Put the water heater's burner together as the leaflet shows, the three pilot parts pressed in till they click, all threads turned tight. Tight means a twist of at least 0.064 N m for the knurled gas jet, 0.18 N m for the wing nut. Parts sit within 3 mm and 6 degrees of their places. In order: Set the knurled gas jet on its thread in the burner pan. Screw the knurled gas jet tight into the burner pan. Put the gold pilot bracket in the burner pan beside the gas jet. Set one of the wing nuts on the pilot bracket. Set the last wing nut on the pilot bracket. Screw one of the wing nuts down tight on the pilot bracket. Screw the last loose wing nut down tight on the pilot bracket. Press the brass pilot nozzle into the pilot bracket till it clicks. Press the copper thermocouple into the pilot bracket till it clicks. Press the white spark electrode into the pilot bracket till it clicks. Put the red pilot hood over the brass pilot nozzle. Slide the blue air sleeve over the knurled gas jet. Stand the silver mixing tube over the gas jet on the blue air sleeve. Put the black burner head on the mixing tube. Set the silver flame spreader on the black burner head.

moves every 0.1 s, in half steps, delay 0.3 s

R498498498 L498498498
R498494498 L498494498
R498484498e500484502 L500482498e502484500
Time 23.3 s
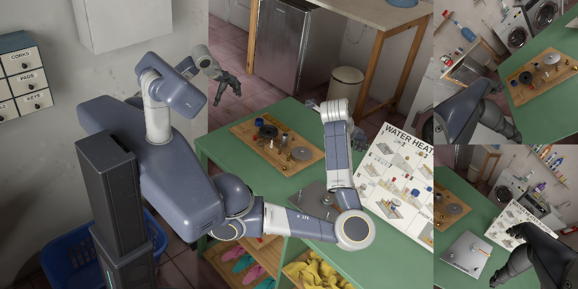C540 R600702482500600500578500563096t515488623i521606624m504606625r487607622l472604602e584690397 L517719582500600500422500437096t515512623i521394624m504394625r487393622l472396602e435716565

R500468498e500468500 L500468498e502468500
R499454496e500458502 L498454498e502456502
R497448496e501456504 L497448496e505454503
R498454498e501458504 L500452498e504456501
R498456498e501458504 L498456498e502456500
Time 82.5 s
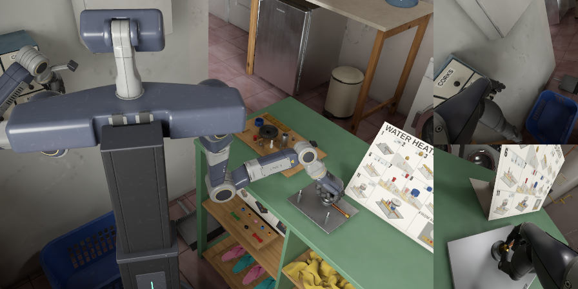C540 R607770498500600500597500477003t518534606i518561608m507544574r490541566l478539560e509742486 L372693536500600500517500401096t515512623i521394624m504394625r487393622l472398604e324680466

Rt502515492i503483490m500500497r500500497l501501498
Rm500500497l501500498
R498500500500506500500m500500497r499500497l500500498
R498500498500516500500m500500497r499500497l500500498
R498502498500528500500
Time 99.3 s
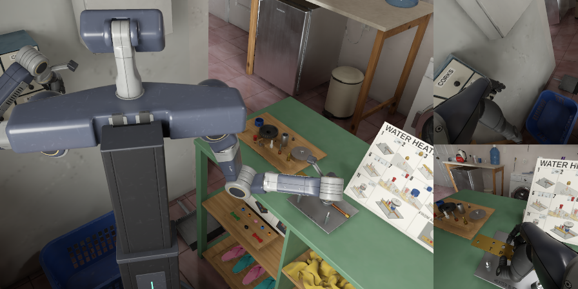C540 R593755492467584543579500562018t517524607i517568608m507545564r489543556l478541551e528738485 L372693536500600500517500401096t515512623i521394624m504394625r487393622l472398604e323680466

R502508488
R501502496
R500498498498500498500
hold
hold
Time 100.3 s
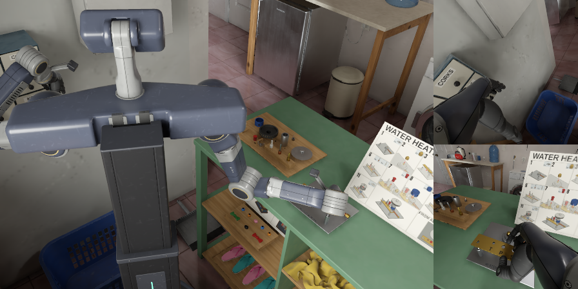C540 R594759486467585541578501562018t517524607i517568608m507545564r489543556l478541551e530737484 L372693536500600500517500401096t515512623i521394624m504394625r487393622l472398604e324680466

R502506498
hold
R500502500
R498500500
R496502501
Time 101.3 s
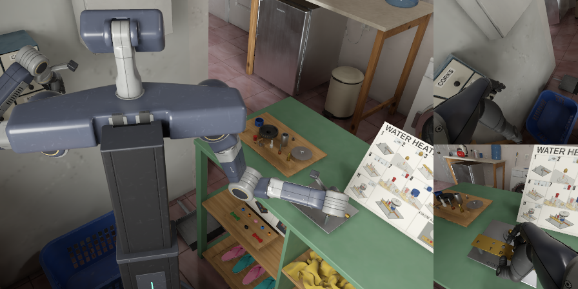C540 R593762486465585539577502564018t517524607i517568608m507545564r489543556l478541551e529737483 L372693536500600500517500401096t515512623i521394624m504394625r487393622l472398604e324680466

R504500497
R504500499
R502500502
R500502502
R500502500
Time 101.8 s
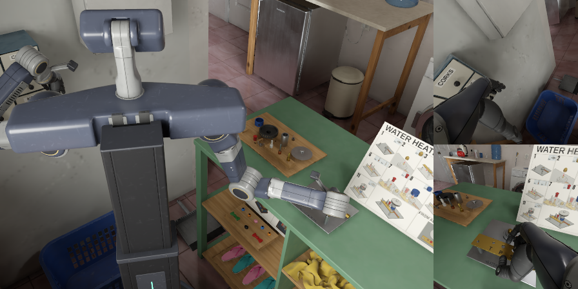C540 R593762486465585539577502564018t518524607i517568608m507545563r490543556l478541551e530737483 L371693536500600500517500401096t515512623i521394624m504394625r487393622l472398604e323680466

R500502498
hold
hold
hold
R500500498495500497500
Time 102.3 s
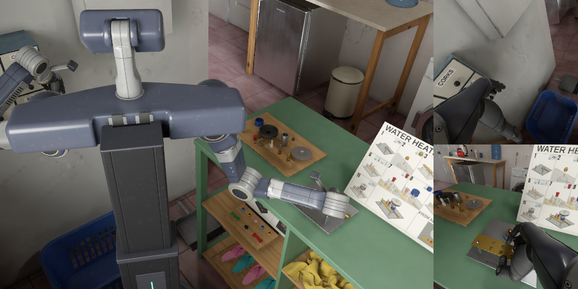C540 R593763486465585539577502564018t518524607i517568608m507545563r490543556l478541551e530737483 L372693536500600500517500401096t515512623i521394624m504394625r487393622l472398604e323680466

R500504500490500491500
R498506500488500488500
R498506500486500488500
R498506500486500488500
R500506500486500490500
R500504500491500493500
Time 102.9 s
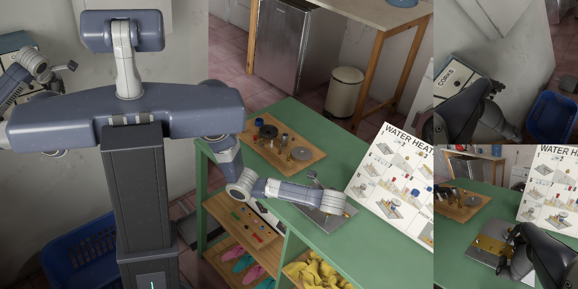C540 R593764486471590533577502564018t518524607i517568608m507545563r490543556l478541551e525739484 L372693536500600500517500401096t515512623i521394624m504394625r487393622l472398604e324680466

R500502498495500497500
hold
hold
hold
Rt500505498i501494498
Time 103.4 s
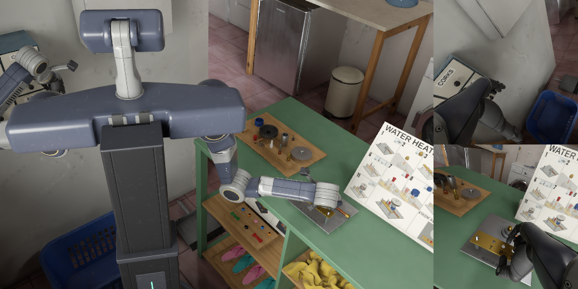C540 R593765486477594525577503563018t518524607i517568608m507545563r490543556l478541551e522740484 L372693536500600500517500401096t515512623i521394624m504394625r487393622l472398604e324680466

Rt500500501i500499500
Rt500498500i500502500
R500498498t500497500i500503500
Rt499495500i499505500
Rt499496500i499505500m500499504r500499502l501499502
Rm500498507r500498506l501498505
Rm500498507r500499505l500499504
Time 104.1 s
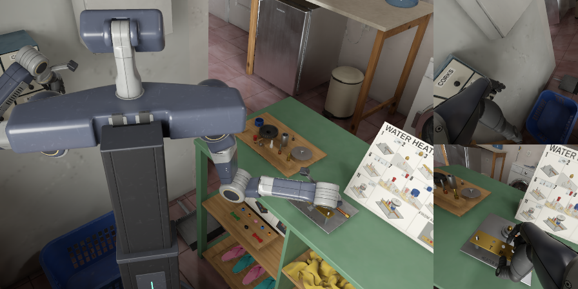C540 R593765486477594525577503563021t518522607i517570608m507545563r490543556l478541551e522740484 L372693536500600500517500401096t515512623i521394624m504394625r487393622l472398604e324680466

R500492498m500500506r500499503l500499503
R500478498m500500505r501498503l500500502
R500460500r500498504
R499442504r500499503l501500502
R491432522500500498500t500505500i500495500r500501503l501500503
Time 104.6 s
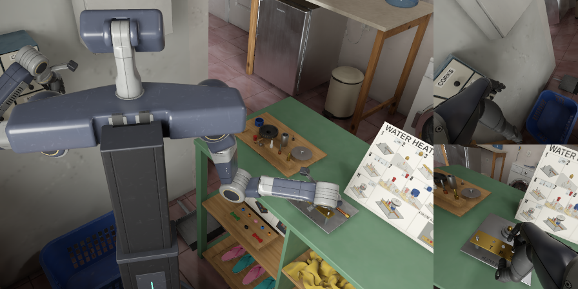C540 R593764486477594525577503563025t517519607i516575608m507543571r490541561l478539555e522740484 L372693536500600500517500401096t515512623i521394624m504394625r487393622l472398604e324680466

R479432544498502498500
R470440566495504497500i501495500
R465454581493506493500t500502499i501495499
R460468588488508492500i500497500
R458478590488510490500t500502500i500498500
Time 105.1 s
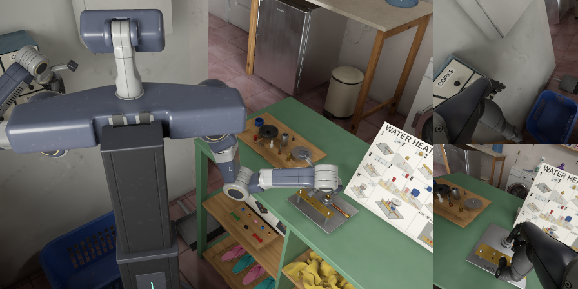C540 R591749491478595524578502563020t517522607i517571608m507543574r490540566l479539559e524739486 L372693536500600500517500401096t515512623i521394624m504394625r487393622l472398604e324680466

R459486592486512488500t500503500
R459492592484512489500t500501500i500497499r500500499
R459498594484514489500t500502500i500499500r499500500
R459504594482514487500t501502499i501497499r500500499
R459508594480514487500t501501500i500501500r500500501
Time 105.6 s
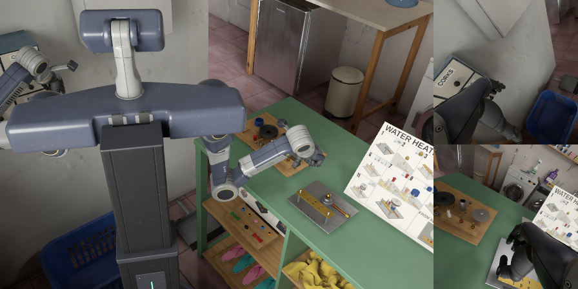C540 R581741515488598514583502556015t517525607i517567608m507543574r490540566l479539559e511742486 L371693536500600500517500401096t515512623i521394624m504394625r487393622l472398604e323680466

R459512594480514489500
R461516594482514491500
R461520592482512491500e519490539
R462526589482512491500r500500499
R464532587485512492500
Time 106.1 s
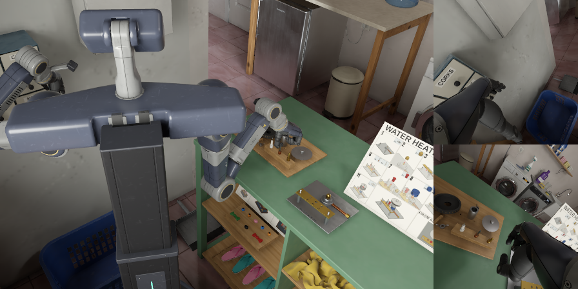C540 R569743543501600495590501543012t518527606i518566607m507543574r490540567l479539559e508742490 L371693536500600500517500401096t515512623i521394624m504394625r487393622l472398604e323680466

R464540585487510494500
R467548579489508496500
R472554565493504497500
R480558548498502498500
R487552529500500500500
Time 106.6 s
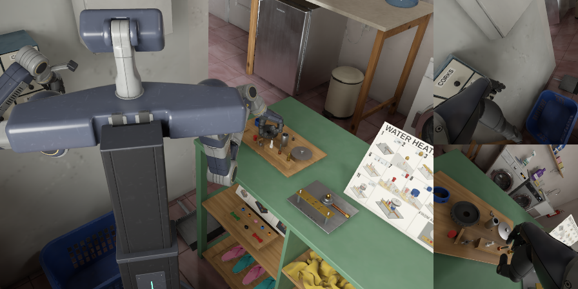C540 R558752567507598479594500533012t518527606i518566607m507543574r490540566l479539559e511738503 L371693536500600500517500401096t515512623i521394624m504394625r487393622l472398604e323680466

R494540511
R498524502
R500510498
hold
hold
